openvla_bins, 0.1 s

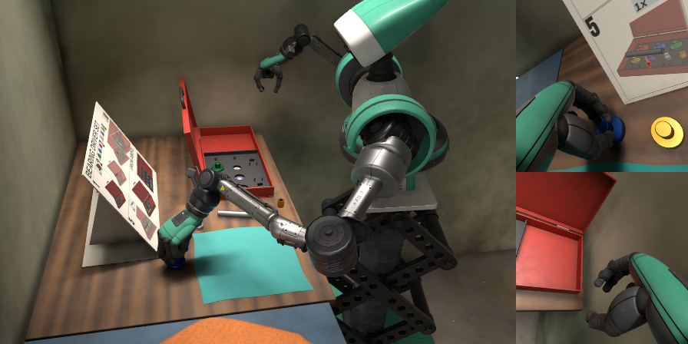R 39 -299 1684, -2 86 52, -97 -15 21, 36, tips 15 21 125, 24 72 126, 6 72 125, -10 40 66, -21 40 59. L -204 207 1168, -3 86 52, 87 -24 44, 10, tips 16 -33 124, 23 -58 124, 6 -59 125, -10 -40 64, -21 -39 58. Base. Camera 810, 3 -86 -51

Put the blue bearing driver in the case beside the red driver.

128 128 128 128 128 128 95 128 128 128 128 128 128 128 128 128 128 128 128 128 128 128 128 128 128 128 128 128 0 128 130 129 128 128 128 128 128 128 128 128 126 128 127 127 128 128 128
